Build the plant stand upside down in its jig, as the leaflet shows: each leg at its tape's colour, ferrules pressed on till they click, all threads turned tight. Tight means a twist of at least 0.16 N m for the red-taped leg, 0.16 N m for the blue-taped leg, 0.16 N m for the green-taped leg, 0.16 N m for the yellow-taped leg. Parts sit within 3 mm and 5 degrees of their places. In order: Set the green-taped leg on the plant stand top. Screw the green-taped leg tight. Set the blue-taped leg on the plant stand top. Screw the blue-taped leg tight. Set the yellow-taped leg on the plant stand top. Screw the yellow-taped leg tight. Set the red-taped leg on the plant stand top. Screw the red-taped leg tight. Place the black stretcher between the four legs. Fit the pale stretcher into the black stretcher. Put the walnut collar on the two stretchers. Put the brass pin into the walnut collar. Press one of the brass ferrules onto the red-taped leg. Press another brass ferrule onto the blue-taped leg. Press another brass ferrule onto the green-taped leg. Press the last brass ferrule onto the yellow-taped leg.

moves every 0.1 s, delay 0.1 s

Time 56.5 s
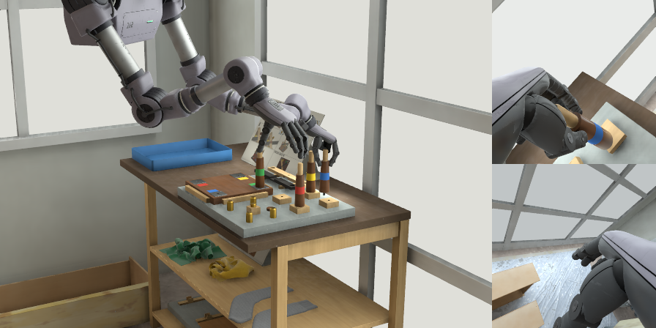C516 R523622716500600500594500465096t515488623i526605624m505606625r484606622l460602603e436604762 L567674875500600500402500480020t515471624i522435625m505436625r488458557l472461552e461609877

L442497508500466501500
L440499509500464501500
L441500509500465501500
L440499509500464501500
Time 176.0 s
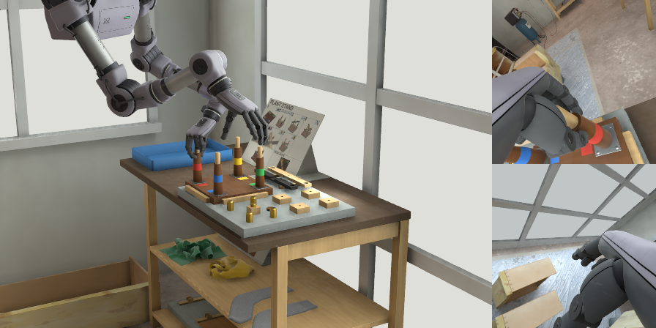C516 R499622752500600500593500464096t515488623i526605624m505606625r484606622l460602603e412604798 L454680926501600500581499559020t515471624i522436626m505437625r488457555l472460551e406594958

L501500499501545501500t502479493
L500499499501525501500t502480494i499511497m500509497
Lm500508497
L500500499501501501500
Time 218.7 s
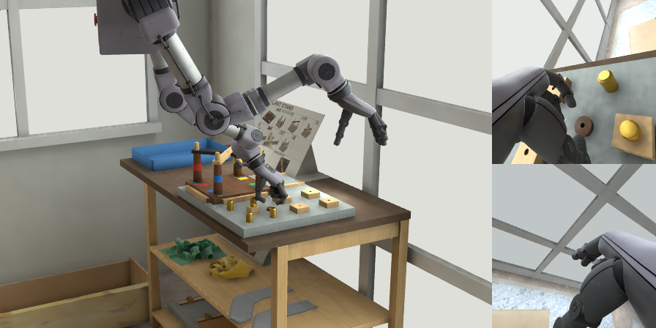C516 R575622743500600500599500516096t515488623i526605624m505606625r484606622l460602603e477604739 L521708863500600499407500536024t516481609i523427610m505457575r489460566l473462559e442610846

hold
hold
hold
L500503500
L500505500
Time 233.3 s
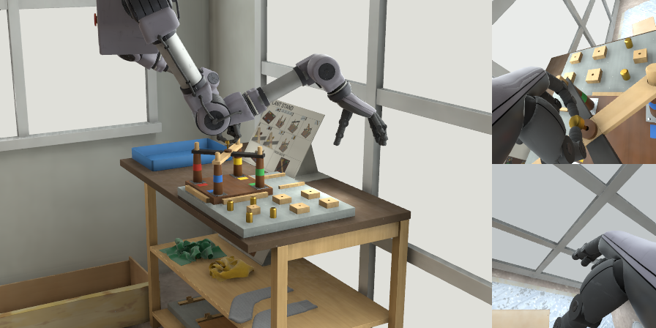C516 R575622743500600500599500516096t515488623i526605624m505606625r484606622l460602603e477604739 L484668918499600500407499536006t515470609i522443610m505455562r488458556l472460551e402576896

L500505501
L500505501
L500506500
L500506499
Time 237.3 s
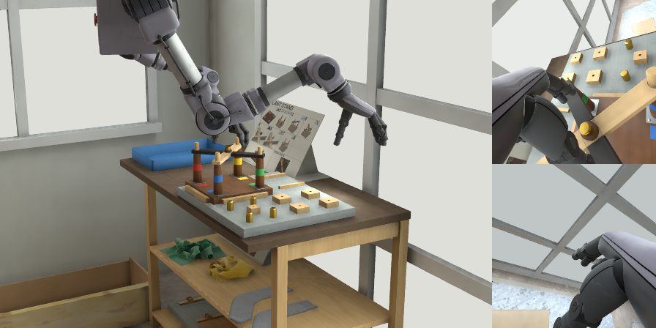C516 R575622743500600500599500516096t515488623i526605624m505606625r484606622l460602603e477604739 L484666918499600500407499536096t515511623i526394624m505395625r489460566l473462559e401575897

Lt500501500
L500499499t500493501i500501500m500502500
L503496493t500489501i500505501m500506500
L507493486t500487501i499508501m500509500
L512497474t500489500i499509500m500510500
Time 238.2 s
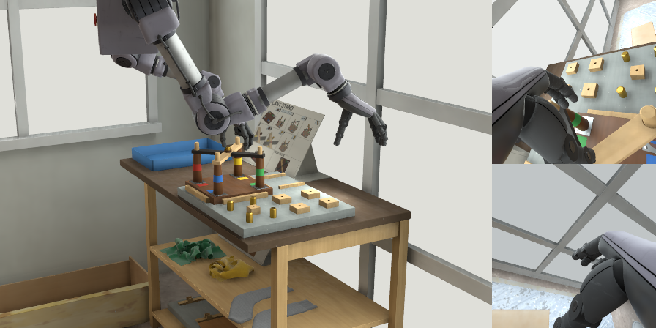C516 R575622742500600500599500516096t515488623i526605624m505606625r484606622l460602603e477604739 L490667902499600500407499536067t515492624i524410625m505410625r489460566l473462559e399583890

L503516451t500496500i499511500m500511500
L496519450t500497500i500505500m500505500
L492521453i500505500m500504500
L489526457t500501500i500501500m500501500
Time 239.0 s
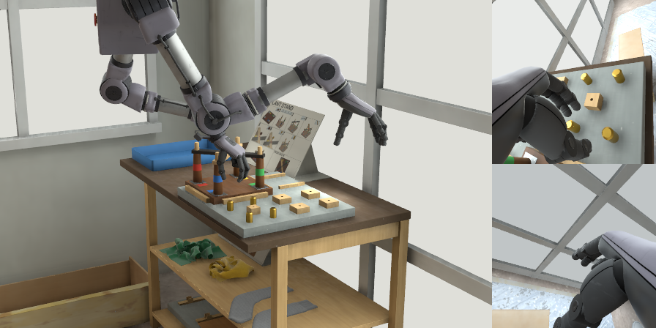C516 R575622742500600500599500516096t515488623i526605624m505606625r484606622l460602603e477604739 L488684867500600500407500536043t515482624i523425625m505425625r489460565l473462559e395605854

L499525496
L500513499m500499500
hold
hold
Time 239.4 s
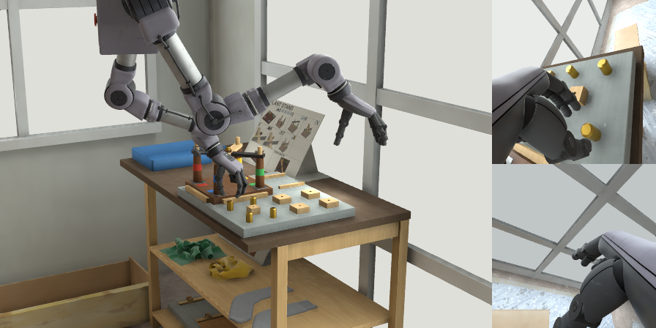C516 R575622743500600500599500516096t515488623i526605624m505606625r484606622l460602603e477604739 L486697863500600500407500536042t515482624i523425625m505425625r489460566l473462560e399608849

hold
L500510501t500497500i500504500m500503500
L500520501t500495500i500505500m500505500
L500521500i500505500
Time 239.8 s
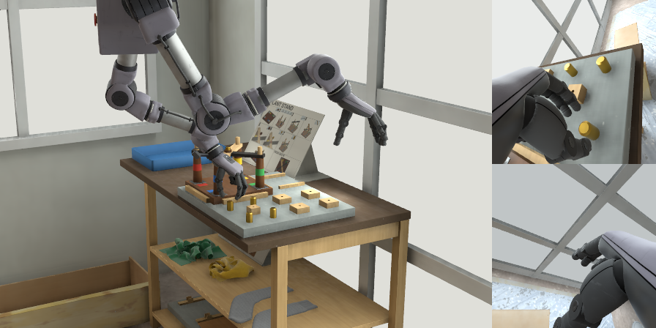C516 R575623743500600500599500516096t515488623i526605624m505606625r484606622l460602603e477604739 L486700863500600500407500536039t515480624i523427625m505426625r489460566l473462560e400608849

L500516500t500496500i499505500m500505500
L500509500t500496500i499505500m500505500
L500503500t500496500i499505500m500505500
Lt500496500i499506500m500505500
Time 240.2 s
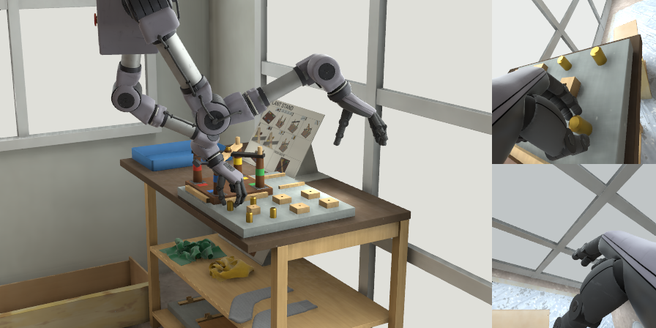C516 R575622743500600500599500516096t515488623i526605624m505606625r484606622l460602603e477604739 L486706863500600500407500536027t515475624i522434626m505432625r489460566l473462560e404610848

Lt500496500i499506500m500505500
Lt500496500i499506500m500505500
Lt500498500i500502500m500505500
Lt500501500m500505500
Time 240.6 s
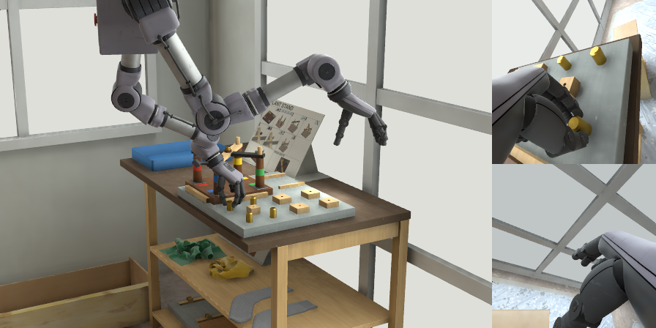C516 R575622743500600500599500516096t515488623i526605624m505606625r484606622l460602603e477604739 L486706863500600500407500536018t515472625i522439626m505439625r489460566l473462560e404610848

Lm500505500
Lt500493499i500505499m500501499r500500499l500500499
Lt501485496i499508497m500503497r500500497l500500497
Lt501482495i499509497m500504497
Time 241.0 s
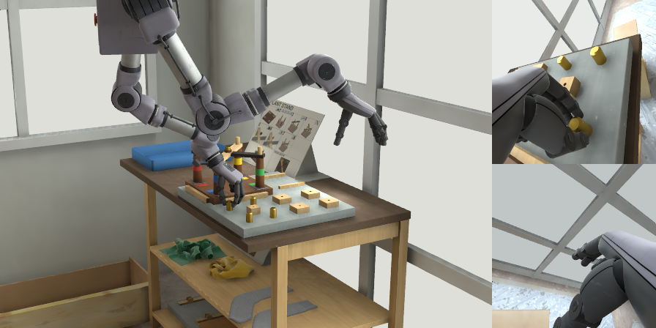C516 R575622743500600500599500516096t515488623i526605624m505606625r484606622l460602603e477604739 L486706863500600500407500536017t515472625i522440626m505441625r489460566l473462559e404610848

Lr500500497l500500497
L500498500i499510497m500506498r500500497l500500498
L500489500500502500500r500500497l500500498
L500477500500504500500t502484496r500500497l500500498
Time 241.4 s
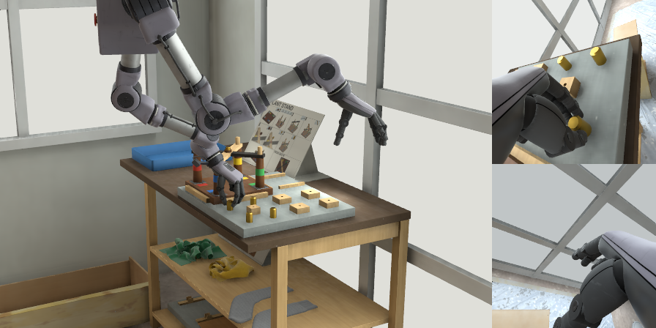C516 R575622742500600500599500516096t515488623i526605624m505606625r484606622l460602603e477604739 L486705863500600500407500536015t514470624i522440626m505441625r489460562l473462556e404610848

L500463501500506500500m500507497r500499497l500500498
L498453501500507500500t503483495i499511496l500499498
L490450506500508500500t503481494i499512496m500508497r500499497l500499498
L481451511500509500500t503480493i499513495m500508496r500499498l500499498
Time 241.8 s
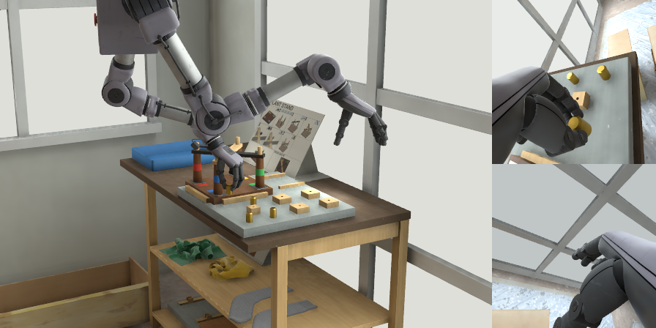C516 R575622742500600500599500516096t515488623i526605624m505606625r484606622l460602603e477604739 L485689863500600501410500544015t515470624i522440626m505441625r488459558l473462553e397606853

L470458518499510500500
L462466523499510500500r500499499l500499499
L459475529499510500500r500499499
L460480532499509500500
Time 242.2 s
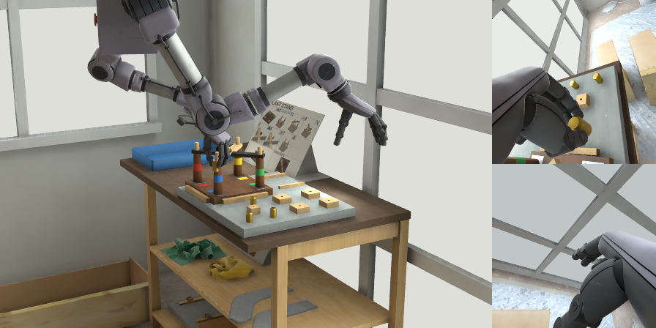C516 R575622743500600500599500516096t515488623i526605624m505606625r484606622l460602603e477604739 L472672871500600501417500556014t515470624i522440626m505442625r488458556l472461551e383589874

L468485531499508500500
L476489527499506500500
L481492525499505500500
L483492526500505501500
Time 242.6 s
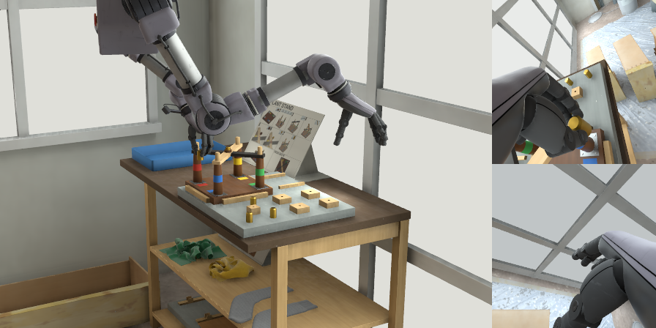C516 R575622743500600500599500516096t515488623i526605624m505606625r484606622l460602603e477604739 L460667882501600500423501564014t515470624i522440626m505442625r488457556l472460551e386560899

L488492527500505501500
L491492526500505501500
L493492526499505501500
L494490532499506501500
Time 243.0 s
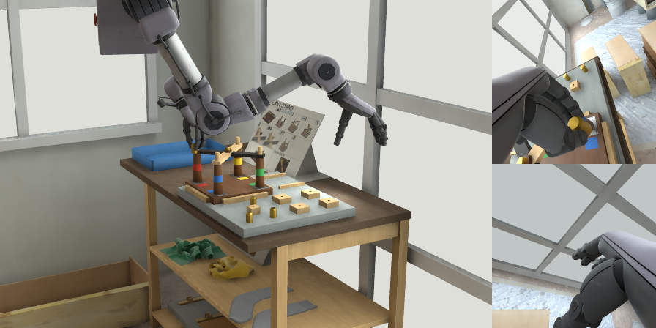C516 R575622743500600500599500516096t515488623i526605624m505606625r484606622l460602603e477604739 L454663895500600501429500571014t515470624i522440626m505442625r488457556l472460551e402543910

L496488544499507500500
L500487552500509500500
L502490552500509500500
L503497544500508500500
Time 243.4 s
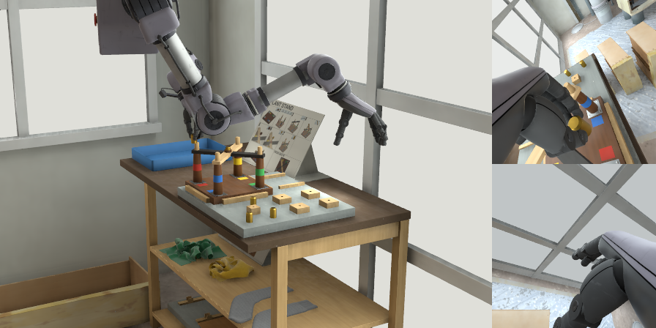C516 R575622743500600500599500516096t515488623i526605624m505606625r484606622l460602603e477604739 L453658914501600500438500578014t515470624i522440626m505442625r488457556l472460551e407540912

L502506532500506500500
L502510517500503501500
L501507506
hold
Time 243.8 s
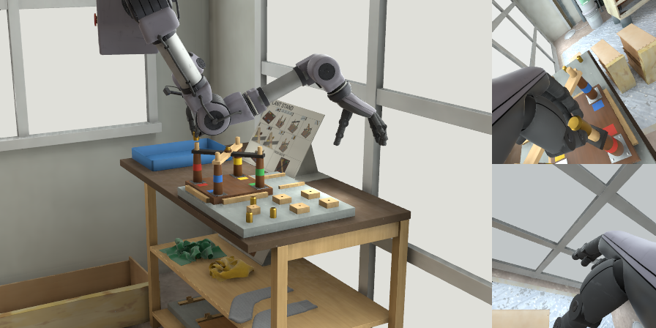C516 R575622742500600500599500516096t515488623i526605624m505606625r484606622l460602603e477604739 L454660925500600499444501583014t515470624i522440626m505442625r488457556l472460551e402555907

L500500500501500500500
hold
L500500500
Lt504470488i499518493m500512495r500500501
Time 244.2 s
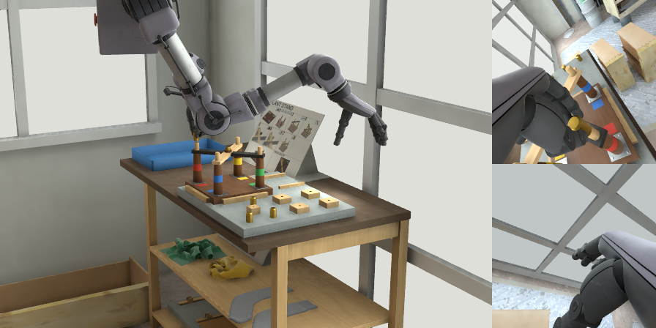C516 R575622743500600500599500516096t515488623i526605624m505606625r484606622l460602603e477604739 L454660926500600500444500583014t515470624i522440626m505442625r488457556l472460551e402556907

L501502499t505462482i498522490m500516492
L501503498t505461481i498523490
L500504498m500517491r500500499
L500504500i498524490
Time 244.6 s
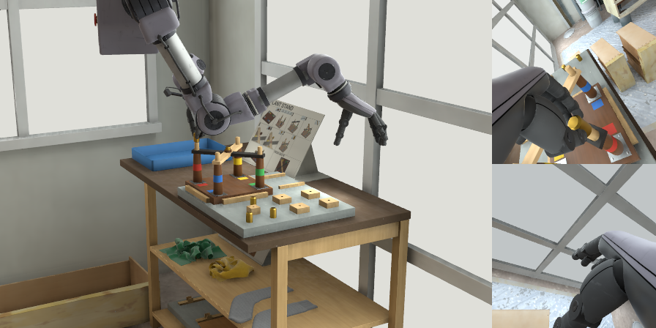C516 R575622742500600500599500516096t515488623i526605624m505606625r484606622l460602603e477604739 L454661925500600500444500583013t514469624i522440626m505442625r488457557l472460551e402557906

L500505501
L500505501
L500506500
L500506500
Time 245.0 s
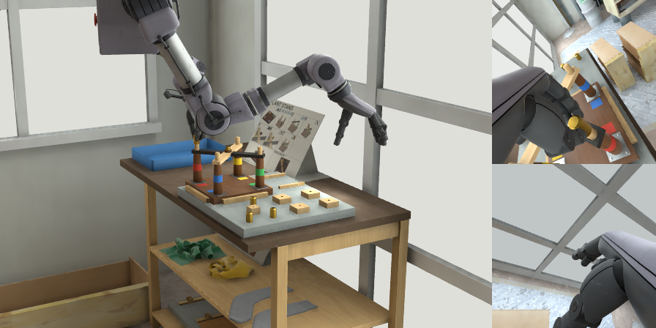C516 R575622742500600500599500516096t515488623i526605624m505606625r484606622l460602603e477604739 L454663925500600500444500583013t514469624i522440626m505441625r488457555l472460551e402560905

L500506500
L500505500
L500505500
L500506500
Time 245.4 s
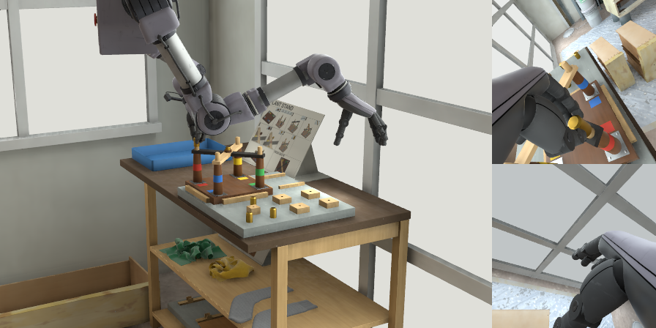C516 R575622742500600500599500516096t515488623i526605624m505606625r484606622l460602603e477604739 L454665925500600500444500583013t514469624i522440626m505441625r488457555l472460551e402564903

L500506500t507462481i498524488m500518490
L500506500
L500506500
L500506500
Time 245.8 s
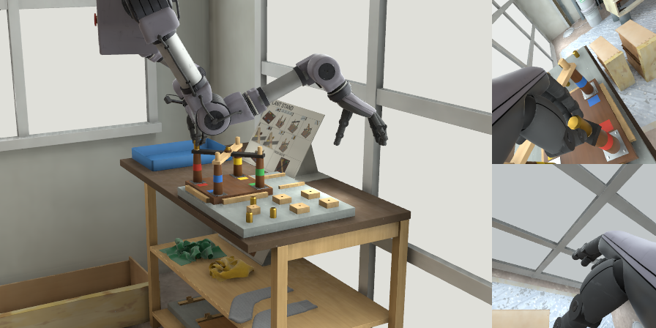C516 R575622743500600500599500516096t515488623i526605624m505606625r484606622l460602603e477604739 L454668925500600500444500583013t515469624i522440626m505442625r488457555l472460551e402567902

L500506500
L499508500
L499510499
L499510499t505461481i498523491l500499499
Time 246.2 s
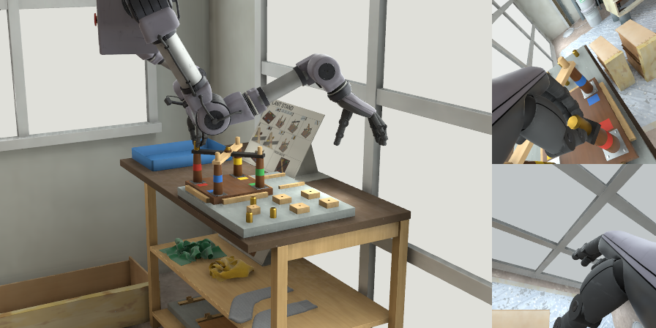C516 R575622743500600500599500516096t515488623i526605624m505606625r484606622l460602603e477603739 L454669926500600500444500583013t515469624i522440625m505442624r488457555l472460551e403569901

L499507499
L499500499
hold
hold
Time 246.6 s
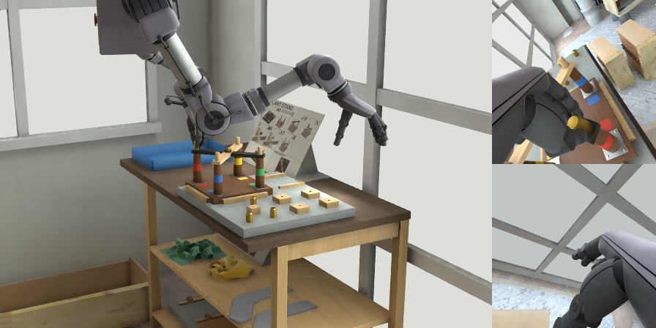C516 R575623743500600500599500516096t515488623i526605624m505606625r484606622l460602603e477604739 L454669926500600500444500583013t515469624i522440626m505442625r488457555l472459550e403569901

hold
L500502499
hold
L499501499t503477492i499513495m500510495
L499500499t500498500i500501500m500501500
L499495499t500501500i500499500m500499500
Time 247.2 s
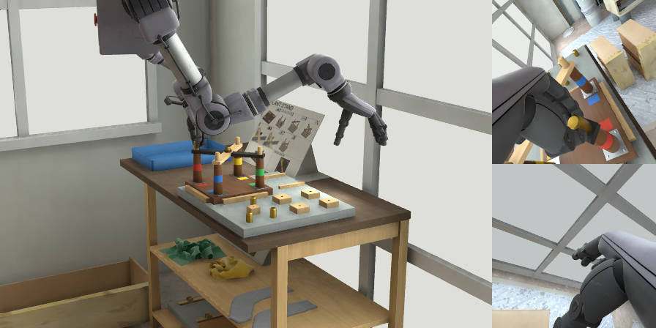C516 R575622743500600500599500516096t515488623i526605624m505606625r484606622l460602603e477604739 L454669925500600500444500583014t515469624i522440626m505442625r488457555l472459550e403569901

L499485500500499500500
L504475497500498500500t500499499i500499499m500499499
L512469489500497500500t500500499i500499500m500500499
L522476477500497500500t500503500i501494500m500495500r500501503l500501503
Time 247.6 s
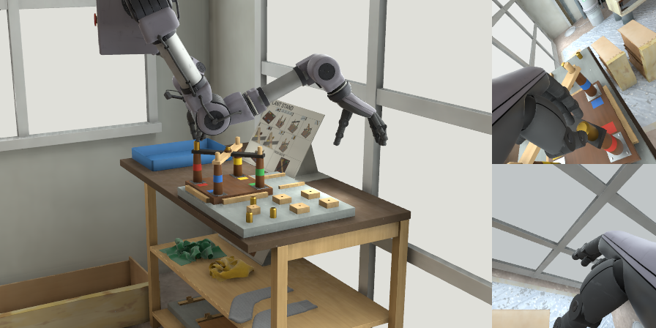C516 R575622743500600500599500516096t515488623i526605624m505606625r484606622l460602603e477604739 L455662924500600501442500581016t515471624i522438626m505440625r488457555l472459550e402561905

L529493468499497500500t500506501i501492500m500492501r500503506l501503505
L534507463499496500500t500508500i501491499m500489500r500503507l501502506
L536515462499496500500t500510500i501491499m500489500r500501506l500501505
L537518463500496499500t500506500r500500504l500500504
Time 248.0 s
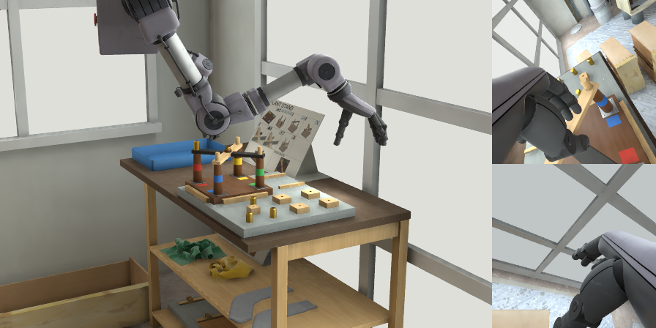C516 R575622743500600500599500516096t515488623i526605624m505606625r484606622l460602603e477604739 L468660911499600500438500578033t515478624i523429625m505430625r489460562l473462556e402555907

L536519464501496499500r500500503
L536519465501496499500
L537519464500496500500
L536520464500496500500
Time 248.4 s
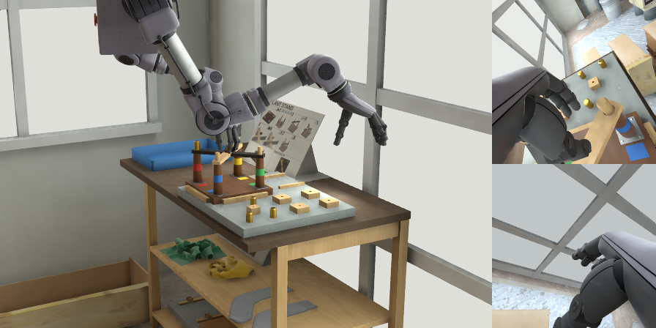C516 R575622742500600500599500516096t515488623i526605624m505606625r484606622l460602603e477604739 L483668896500600500433500575043t515482624i523424625m505425625r489460566l473462559e401579894

L535521464501496500500
L532524467501496499500
L531530469500496499500
L526536474500496500500
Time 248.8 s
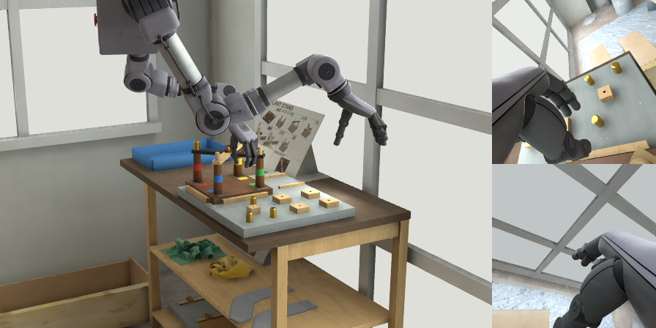C516 R575622743500600500599500516096t515488623i526605624m505606625r484606622l460602603e477604739 L498677881500600500429500570043t515482624i523424625m505425625r489460566l473462559e411599876

L519540481501496500500
L512539488501497500500
L505533493501497500500
L502522498
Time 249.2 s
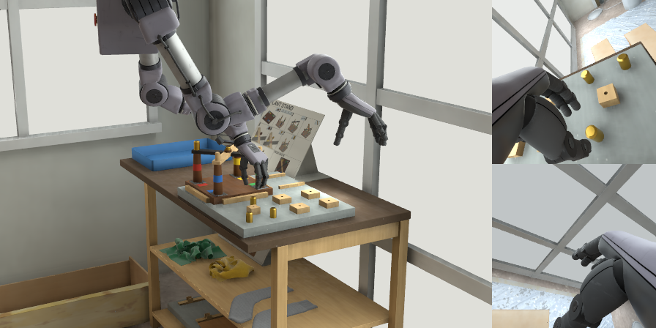C516 R575622742500600500599500516096t515488623i526605624m505606625r484606622l460602603e477604739 L505694874500600500426500567043t515482624i523424625m505425625r489460566l473462559e424608861

L499511500
hold
hold
hold
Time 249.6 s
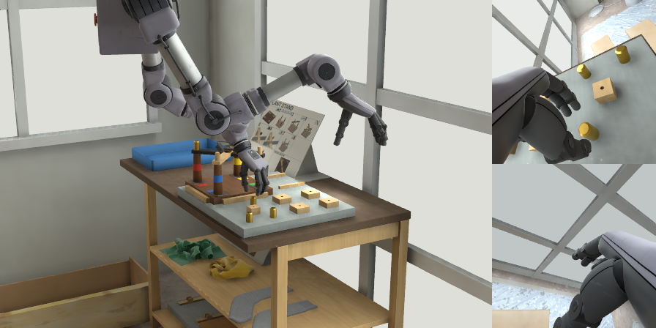C516 R575622743500600500599500516096t515488623i526605624m505606625r484606622l460602603e477604739 L505698874500600500425500566043t515482624i523424625m505425625r489460566l473462559e428608859

L501509500t500496500i500502500m500503500
L501519501t500494500i500504500m500505500
L501520500
L500515500t500496500i500504500m500505500
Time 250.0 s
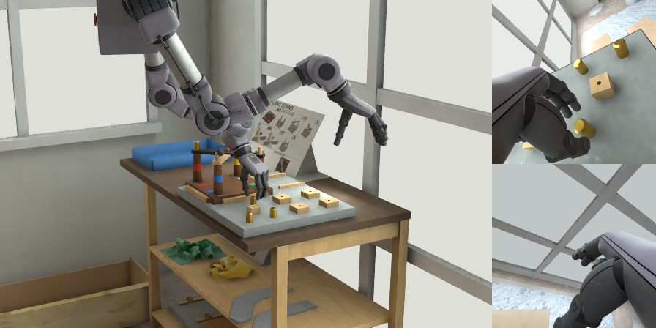C516 R575622742500600500599500516096t515488623i526605624m505606625r484606622l460602603e477604739 L505702874500600500425500566037t515479624i523426625m505427625r489460566l473462559e431608859

L500509500t500496500i500504500m500505500
Lt500496500i500504500m500505500
L500500500t500496500i500504500m500505500
Lt500496500i500504500m500505500
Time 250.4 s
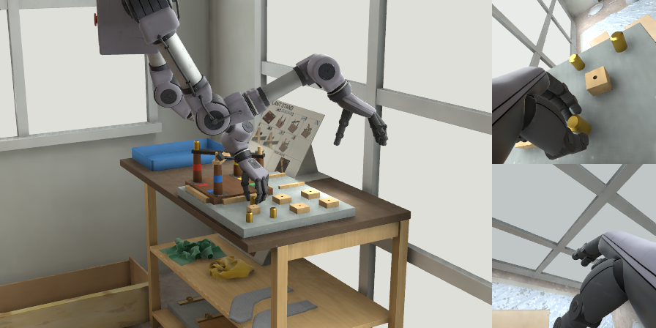C516 R575622743500600500599500516096t515488623i526605624m505606625r484606622l460602603e477604739 L506706874500600500425500566027t515474624i522431625m505433625r489460566l473462559e436608858

Lt500496500i500504500m500505500
Lt500496500i500504500m500505500
Lt500501500i500504500m500502500
Li500504500m500499500
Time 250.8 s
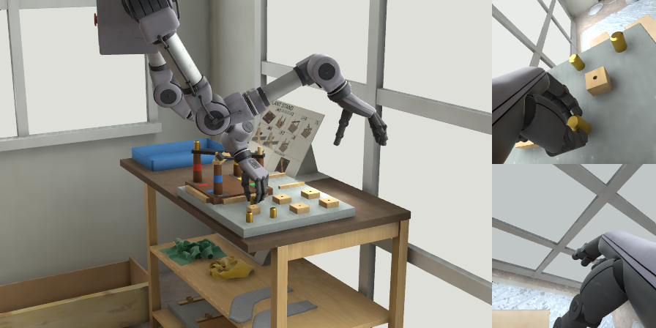C516 R575622743500600500599500516096t515488623i526605624m505606625r484606622l460602603e477604739 L505706874500600500425500566018t515470625i522436625m505439626r489460566l473462559e436608858

Lt501495499i500501500m500502499
Lt501486497i500502499m500506498r500499498l500500499
Lt501485497i500503499r500500497l500500497
Lt501486496i500506498m500507497r500500497
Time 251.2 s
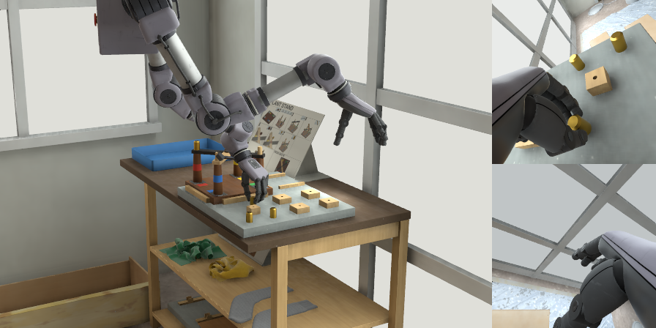C516 R575622743500600500599500516096t515488623i526605624m505606625r484606622l460602603e477604739 L505706874500600500425500566016t515470624i522437625m505439625r489460565l473462559e436608858

L500499500i499507498m500508497r500500497l500500498
L500491500r500500497l500500498
L500480501500501500500r500500497l500500498
L497467502r500499497l500500498
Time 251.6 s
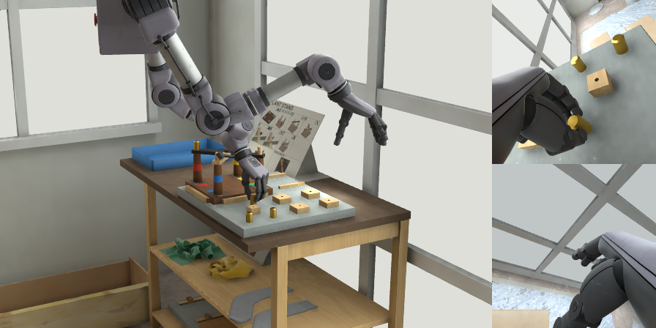C516 R575622742500600500599500516096t515488623i526605624m505606625r484606622l460602603e477604739 L506704874500600501425499566015t515468624i522437625m505440626r489460561l473462555e434608858

L494458503499502500500t501486496r500499497l500499498
L487454506t501484495i499508497m500509496l500499498
L481452509500502500500t501482494i499509497r500499498l500499498
L474456512500502500500t502481493m500510495l500499498
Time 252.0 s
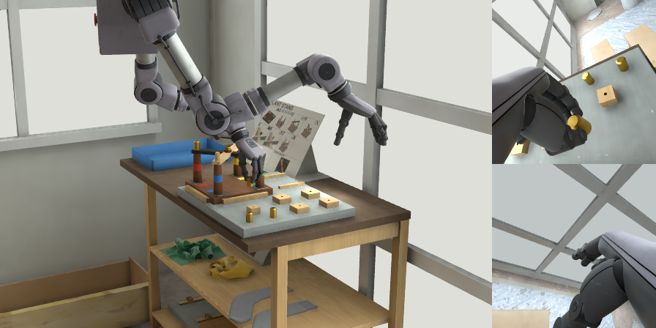C516 R575622743500600500599500516096t515488623i526605624m505606625r484606622l460602603e477604739 L502686876500600501426500568014t515468624i522438625m505440625r488459557l473461553e420607864

L469458515499502500500r500499499
L466462517499502500500i499509497r500499499l500499499
L464464517499502500500
L463469517499502500500
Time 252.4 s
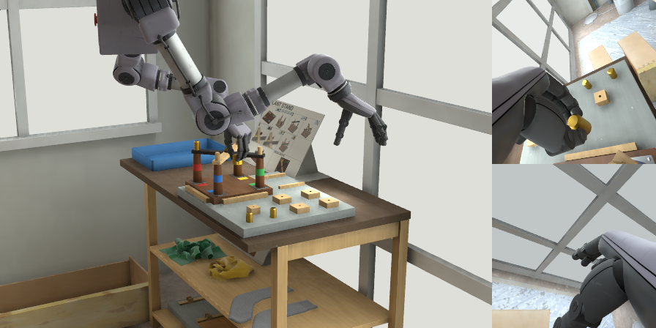C516 R575622742500600500599500516096t515488623i526605624m505606625r484606622l460602603e477604739 L488668882500600501428499570014t515468624i522438625m505440625r488457556l472460551e402594880

L466474517499502500500
L475487513
L483498509499501500500
L491503503t501485495i499508497m500508496
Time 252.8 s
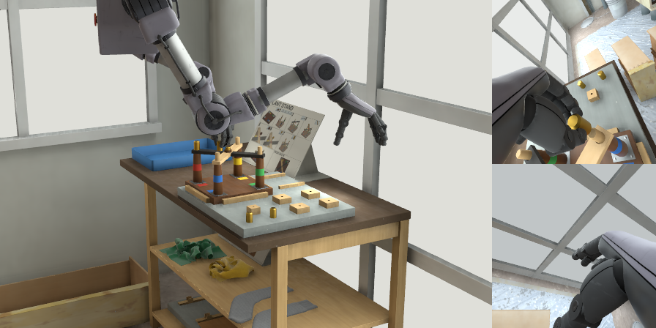C516 R575622743500600500599500516096t515488623i526605624m505606625r484606622l460602603e477603739 L476660888500600501430500571014t515468624i522438625m505440625r488457556l472460551e394567899

Lt501488496i500506498m500507497
hold
hold
Lt501484495i499507498m500508497
L500501501t502475491i499512496m500512494r500500501
